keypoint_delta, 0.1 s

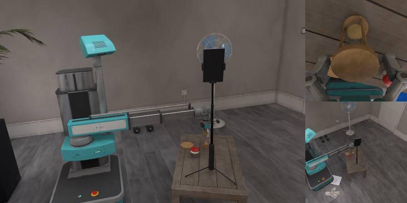R 358 791 1555, 0 100 0, 20 0 -98, 70. Camera 1295, -2 31 95, 100 6 0

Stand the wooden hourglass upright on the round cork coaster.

R500500500508500461492500539
